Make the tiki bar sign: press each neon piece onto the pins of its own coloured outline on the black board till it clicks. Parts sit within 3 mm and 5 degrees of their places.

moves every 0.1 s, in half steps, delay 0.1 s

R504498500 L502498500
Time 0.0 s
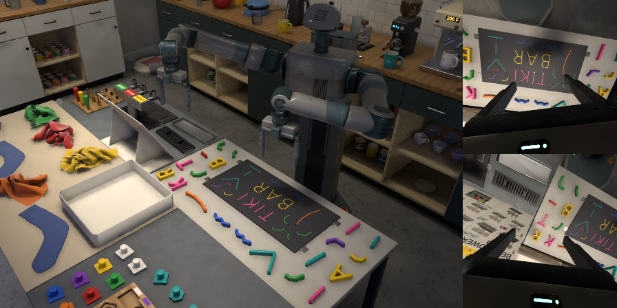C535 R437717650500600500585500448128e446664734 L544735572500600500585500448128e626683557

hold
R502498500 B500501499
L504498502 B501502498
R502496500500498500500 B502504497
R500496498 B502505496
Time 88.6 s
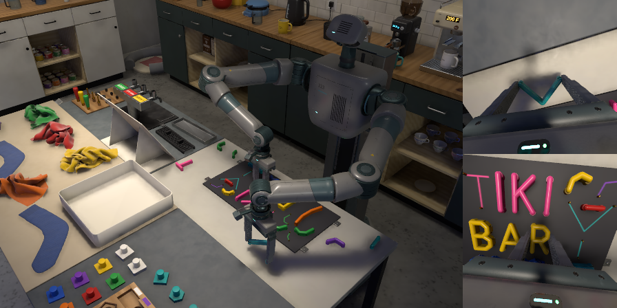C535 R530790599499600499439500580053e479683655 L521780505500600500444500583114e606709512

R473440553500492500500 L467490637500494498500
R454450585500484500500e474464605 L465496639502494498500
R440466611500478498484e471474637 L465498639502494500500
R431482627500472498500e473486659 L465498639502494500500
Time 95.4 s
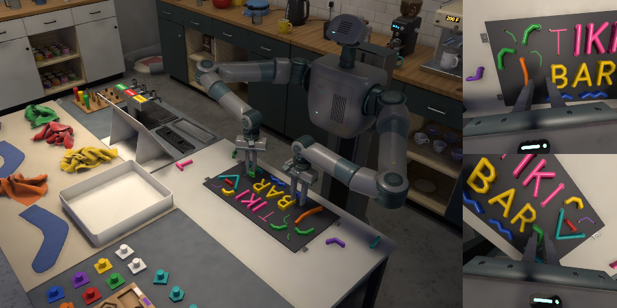C535 R522778605500600500402500519014e474687667 L570778557499600500428499570033e639714501

R567498373 L642498413
R567498375 L642498413500496498500
R565498375 L640500413
R565500375e566510383 L640498413500496498500
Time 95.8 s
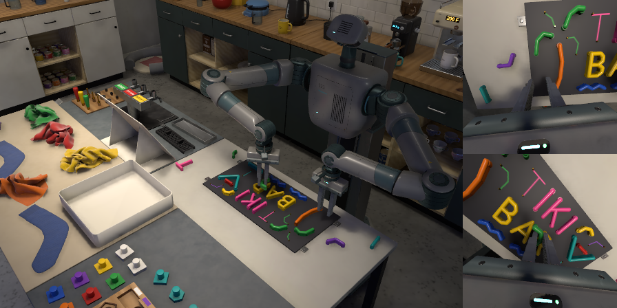C535 R534778583500600500402500520014e484689644 L595778541500600500427499568033e673710500

R565502375e574514384 L640500413
R565508377e578514392 L638504415498496500500
R560516389498502500500 L626510421e653458563
R550524405 L609518434
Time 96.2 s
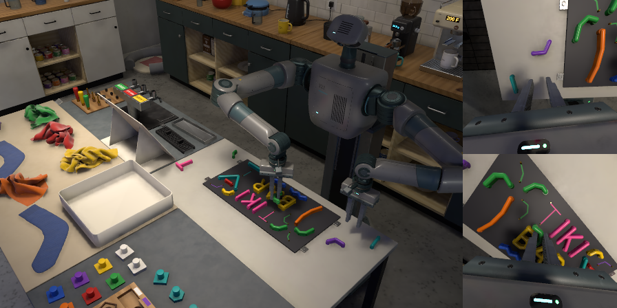C535 R545779561500600500402500520014e497691625 L619779526500600501425499567033e705703510

R535530431 L579526450500498498500
R521534458 L553532467
R508524480 L528524483
R502512494
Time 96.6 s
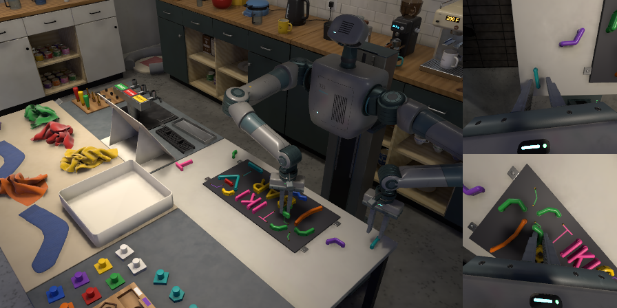C535 R552785550500600500402500521014e504696617 L632784518500600501425500566033e716700516

L504502502498500500500
hold
hold
hold
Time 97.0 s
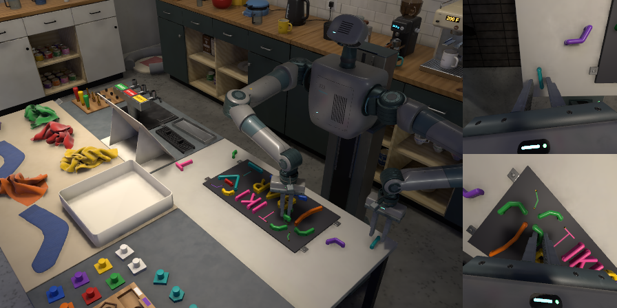C535 R552786549500600500402500521014e504696617 L633785517500600500425500566033e716700516

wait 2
R498498504 L496496504
hold
R498498504 L496498504
L498498504
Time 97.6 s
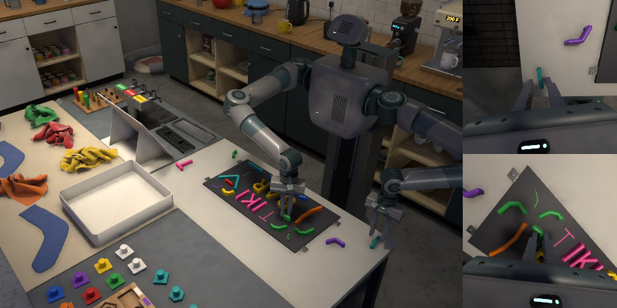C535 R551786549500600500402500521014e504696617 L633785517500600500425500566033e716700516

R500498504
hold
hold
R500508502500500498500 L500512502500498500500
R500518502 L500526502
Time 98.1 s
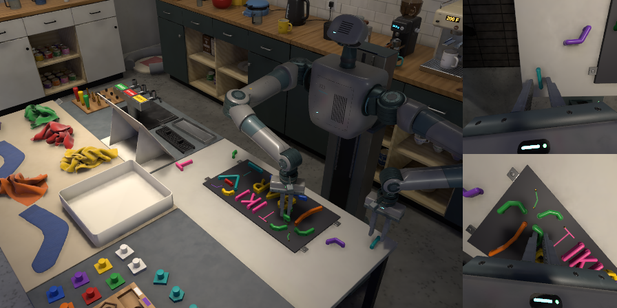C535 R551786549500600500402500521014e504696617 L633785517500600500425500566033e716700516

R500524502 L502536502
R500524502 L502534502
R502528502500500506500 L502526502
R502532502502500510500 L500518502
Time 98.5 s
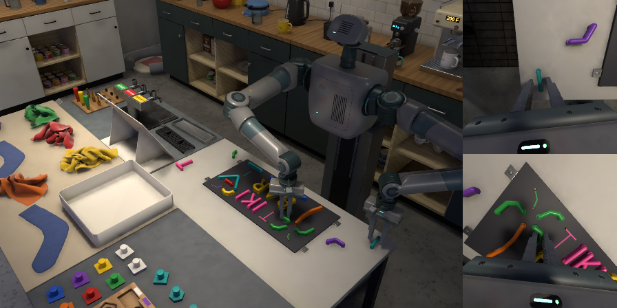C535 R551790549501600500402501521014e505699617 L633791517500600500424500565033e715702515

R500532502502500514500 L500508502498500502500
R500536502504500514500 L500504502498500502467
R500538502504500512500
hold
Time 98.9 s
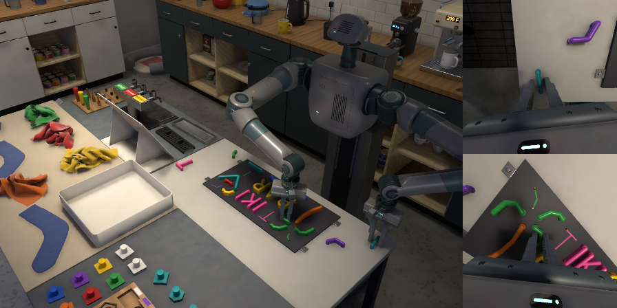C535 R551791549494600501402494521014e508698614 L633792518499600499424500565010e714702515

R502522502 L498500498
R502506504
R502502504
hold
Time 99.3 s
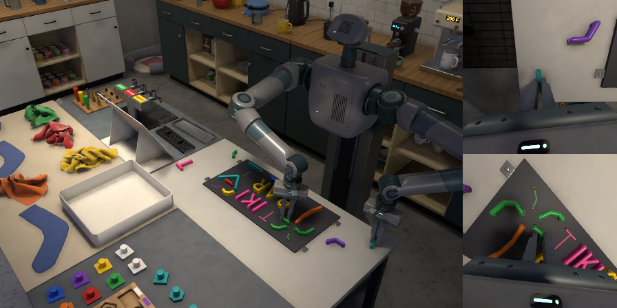C535 R551791549491600501403491521014e509698613 L633792518499600500424500565010e715702515

hold
hold
R500498502500500500500
hold
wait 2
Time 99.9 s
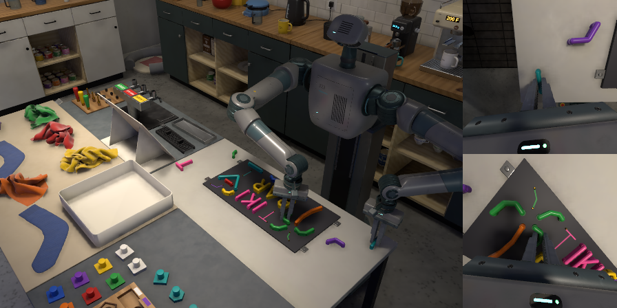C535 R551791549491600501403491521014e508698613 L633792517499600500424500565010e715702515

R502498502500500500510 L502480502
R502500502502498500507 L498460506
L484438516
R500496504 L467428535
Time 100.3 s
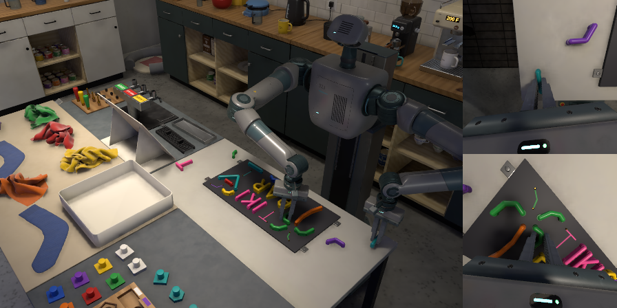C535 R551791549491600502403491520021e509698613 L632787518499600499424500565010e715701516

R500478504 L437438561500502500500
R496460506 L414456584
R478442520500504498500 L398476598502504498500
R455436541500508498500 L392488604502504498500e341544439
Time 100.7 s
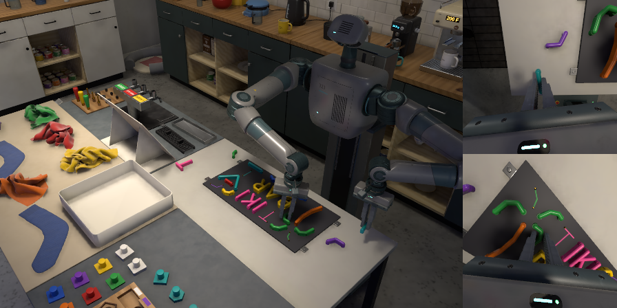C535 R550786550491600502403491521021e507694614 L619779530500600499425500566010e701705508

R423446570500512498500 L390494606502506500500e327540450
R402462592498514498536 L390496608e319540462
R388478604498518498500 L392496608500504502500e313536476
R384490608500522498500 L392498606500504500500
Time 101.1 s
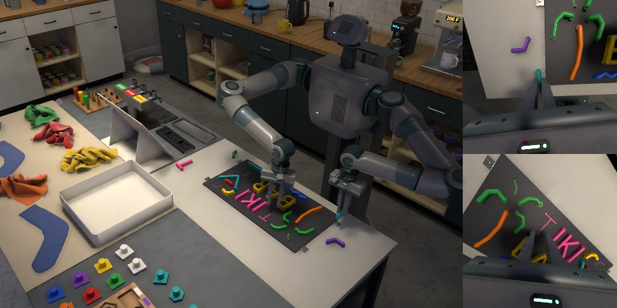C535 R535779563493600502404493528057e493688629 L600778548500600500427500568010e670712500

R384496610500524498500 L392498606500504500500
R382500610502524498500 L392498606500504500500
R382500610500524498500 L392498606500504502500
R382498608500524498500e445496635 L390498606500506502500e323520546
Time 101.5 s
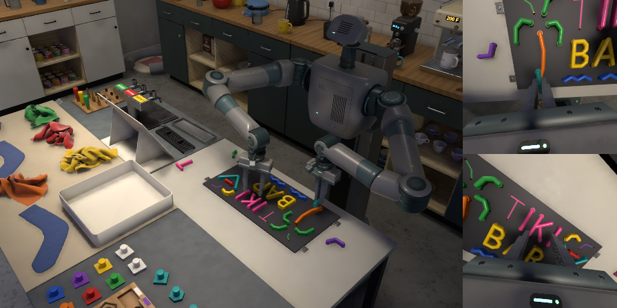C535 R515779581494600502409494542057e480688652 L582778565500600500428501570010e637718502

R382498608500522498500e453496637 L390498606e331514555
R382498608500522498500e463498635 L390498606500504502500
R382498608500524498500e471502635 L392498606500504502500
R384498608498524498500e479506634 L394498606500506502500
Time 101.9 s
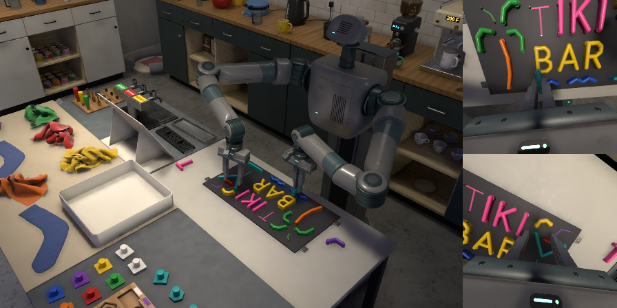C535 R494778600496600502416496554057e472687676 L562778583500600500430500572010e608720513

R384498606498524498500e487506628 L394498604
R384498608500524498500e494504620 L392498604500504502500
R384498606500524498500 L392498604500504502500
R384498606500522498500 L392500604502504502500
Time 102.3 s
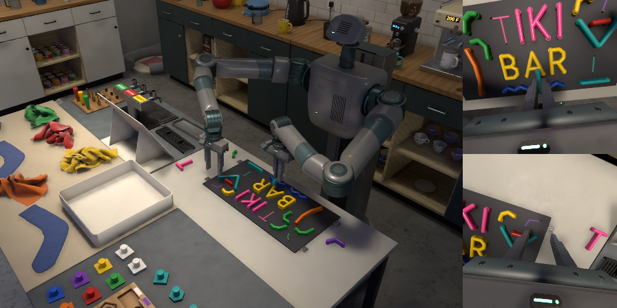C535 R474779618499600502424498565057e471688699 L543778601501600499432501573010e585720529

R384500606498522500500 L394500602502506502500
R386504604498522500500 L396504600
R396512594498522500500e511512572 L404512592500504504500
R410520582500520500500e509510550 L418520580500504504500
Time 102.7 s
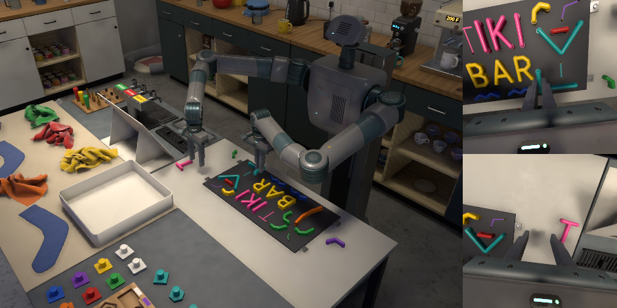C535 R454780636500600500434500575057e472690716 L525779618501600500434501575010e570720547

R435528559500516500500 L439530557
R457532539 L461532535
R480526520500506502500 L480524516
hold
